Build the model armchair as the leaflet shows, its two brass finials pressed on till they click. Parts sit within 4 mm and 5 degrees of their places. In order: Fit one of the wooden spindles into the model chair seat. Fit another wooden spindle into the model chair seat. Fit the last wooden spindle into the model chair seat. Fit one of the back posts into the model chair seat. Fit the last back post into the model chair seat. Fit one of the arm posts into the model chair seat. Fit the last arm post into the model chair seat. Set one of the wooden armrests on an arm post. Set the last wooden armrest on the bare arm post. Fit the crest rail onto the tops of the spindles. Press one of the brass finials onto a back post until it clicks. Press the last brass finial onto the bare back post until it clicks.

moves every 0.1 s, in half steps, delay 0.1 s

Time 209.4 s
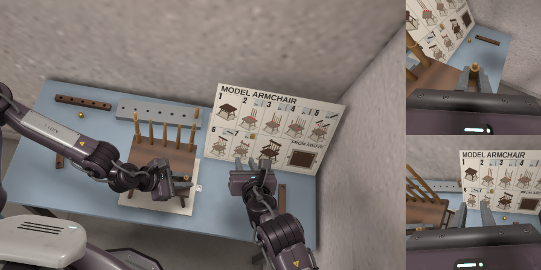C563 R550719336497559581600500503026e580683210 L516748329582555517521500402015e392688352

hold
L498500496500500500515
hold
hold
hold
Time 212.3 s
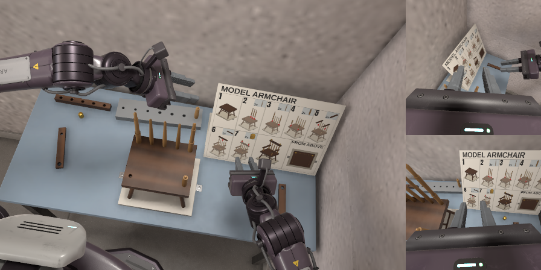C563 R550719336497559581600500503026e580683210 L512679363581556519523500403036e384658345

L486592554e484542507
L487594550500498500500
L491594548
L494596547
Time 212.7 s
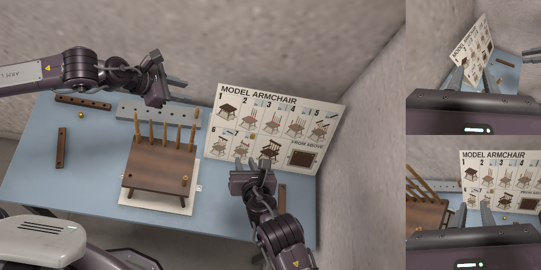C563 R550719336497559581600500503026e580684210 L509700375581556519523500403036e380667346

L496598544
L498598540
L501598539
L503600539501498498500e522538510
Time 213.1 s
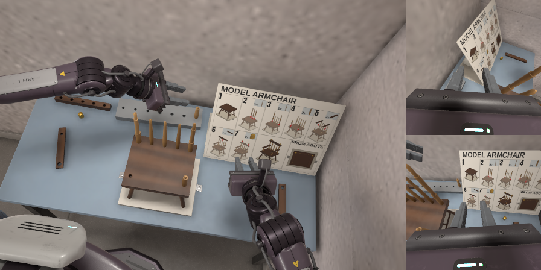C563 R550719336497559581600500503026e580684210 L509722385581556519523500403036e381677348

L505600535
L508598534
L508600534
L511600534
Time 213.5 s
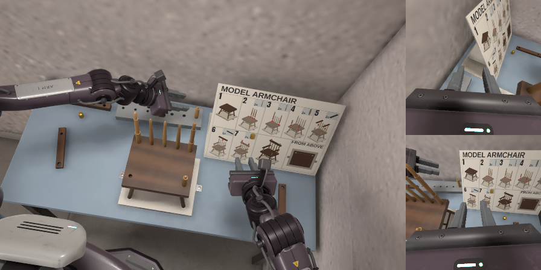C563 R550719336497559581600500503026e580683210 L511745394581555520524500403036e386686350

L512598532
L513596530
L512592528
L510570522
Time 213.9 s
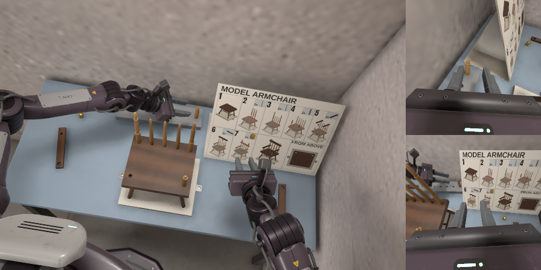C563 R550719336497559581600500503026e580683210 L514767401581555520524500403036e396697351

L507548516
L503522506
L498504499500498500500
hold
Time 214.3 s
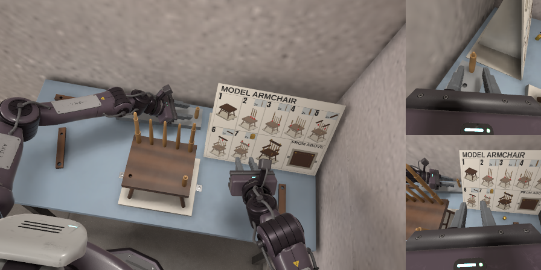C563 R550719336497559581600500503026e580683210 L516776404581555520524500403036e403704350

hold
L513506505
L529514510
L536518509
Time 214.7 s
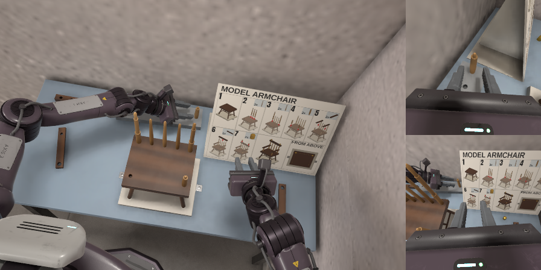C563 R550719336497559581600500503026e580683210 L518777405581555521525500403036e404705350

L535514511
L530508508
L523504504
L512500502
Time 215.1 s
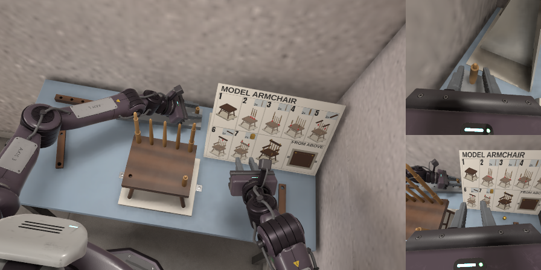C563 R550719336497559581600500503026e580683210 L525780407581555521525500403036e415708349

L503498499
hold
L497498498501500498464
hold
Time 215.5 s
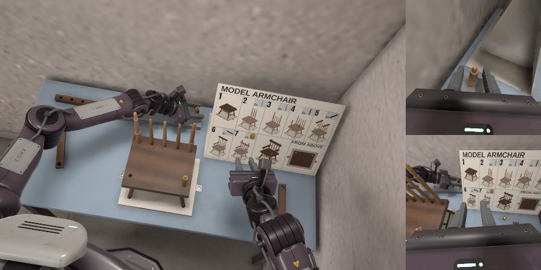C563 R550719336497559581600500503026e580683210 L527781408581555521525500403036e418708348

L498498499
hold
hold
hold
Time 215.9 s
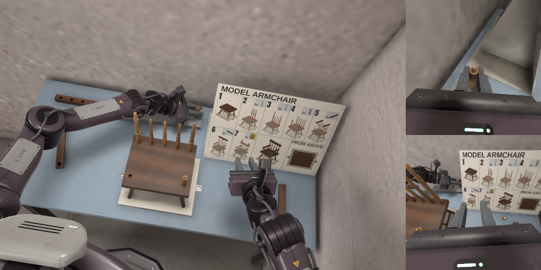C563 R550719336497559581600500503026e580683210 L527781408581555521525500403014e418709348

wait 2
L498480499
L498460496
L489450487
L482450476
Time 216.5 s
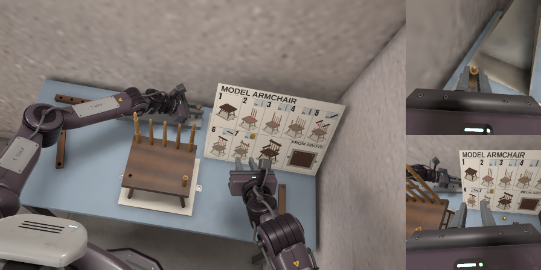C563 R550719336497559581600500503026e580683210 L527777408581555521525500403014e416706349

L474452465
L473456455
L483468458e463476504
L493478468
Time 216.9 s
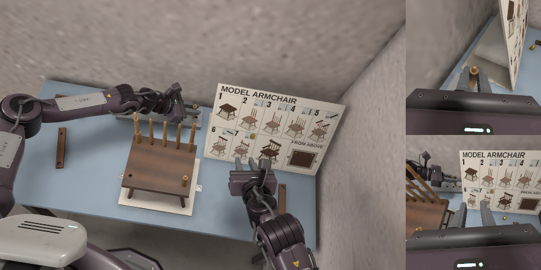C563 R550719336497559581600500503026e580683210 L522767400581555521525500403014e404700351

L499488481
L498496495
hold
hold
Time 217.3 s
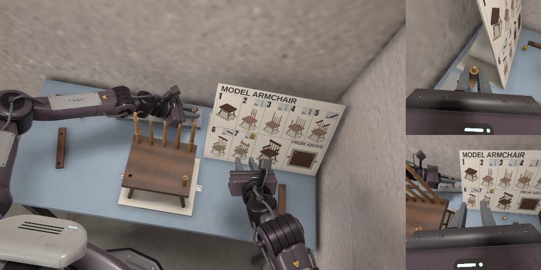C563 R550719336497559581600500503026e580684210 L522764396581555521525500403014e401698352

B500501500
B497508500
B493521500
B488536501
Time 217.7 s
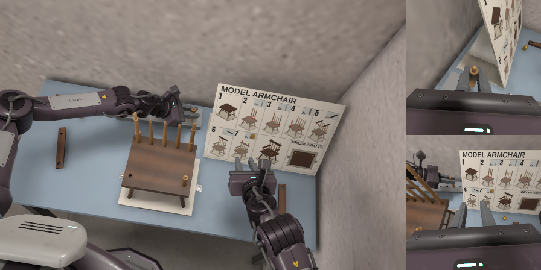C563 R550720336497559581600500503026e579684210 L521764396581555521525500403014e400698352

B485547501
B483553501
B483552501
B485547501
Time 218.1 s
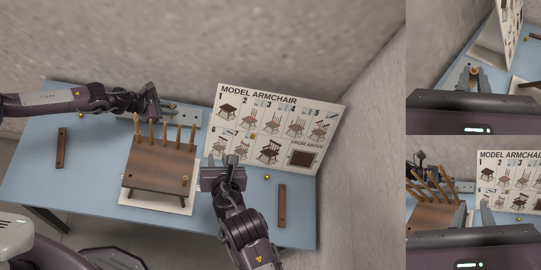C563 R528719338497559581600500504026e559683213 L500764399581555521525500403014e379698354

B488536500
B492522500
B497508500
hold
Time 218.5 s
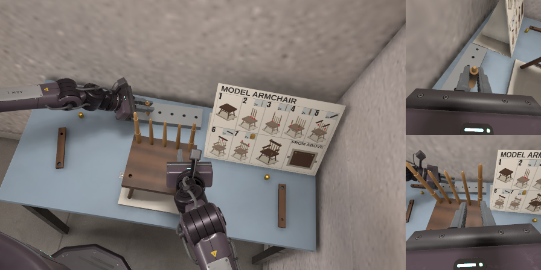C563 R510719340497559581600500504026e542684214 L482764400581554521525500403014e362698355

hold
hold
hold
hold
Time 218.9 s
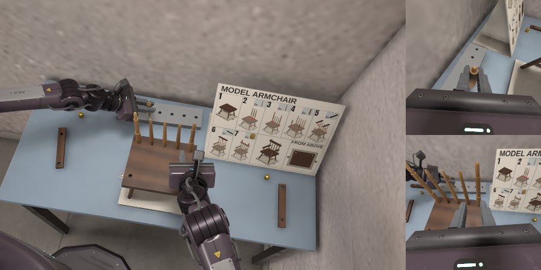C563 R512720340497559581600500504026e542684214 L484764400581555521525500403014e363698355

hold
hold
hold
hold
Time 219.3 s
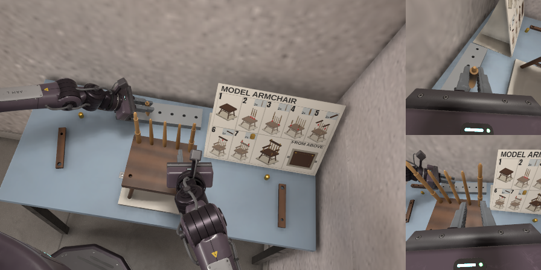C563 R511719340497559581600500504026e542684214 L483764400581555521525500403014e362698355

L484486479
L468474459
L454460439
L447452426500502500500
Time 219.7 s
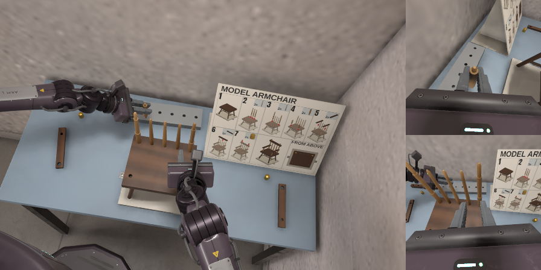C563 R511719340497559581600500504026e542684214 L480762396581555521525500403014e357696355

L447448419
L451446420
L460442417499502502500
L468440415e458468485
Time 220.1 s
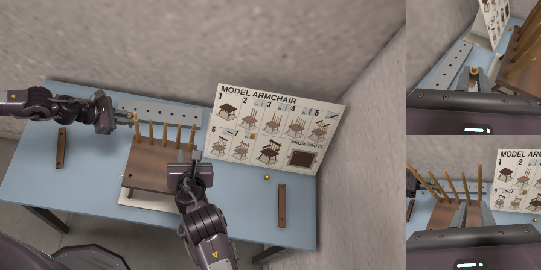C563 R511719340497559581600500504026e541684214 L470752381581555521525501403014e341691352

L479440412500504500500
L492442408
L514452407
L530466407497504501500
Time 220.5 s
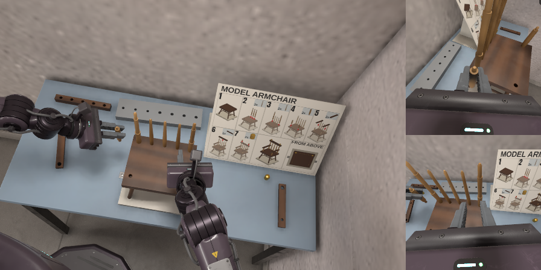C563 R511719340497559581600500504026e542684214 L464739363581555520523501403014e333685349

L541492408
L540514413500502500500
L530522432501502498500e554508519
L517520454e537506512
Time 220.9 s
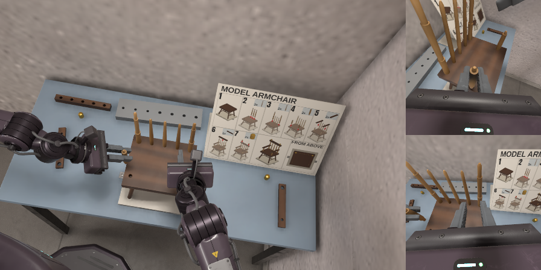C563 R511719340497559581600500504026e542684214 L472736340581556518521500402014e344685353

L505512475e519510504
hold
hold
hold
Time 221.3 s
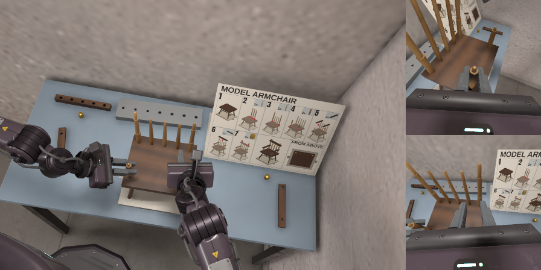C563 R511719340497559581600500504026e542684214 L475738334582555517521500402014e349686354

L498498499
hold
L497502501
L495512502
L495520502503500499500
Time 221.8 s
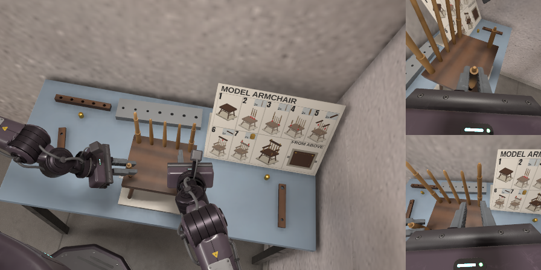C563 R511719340497559581600500504026e542684214 L475739334582555517520500402014e349686354

L496520502
L497518501
L498518499
L498514499
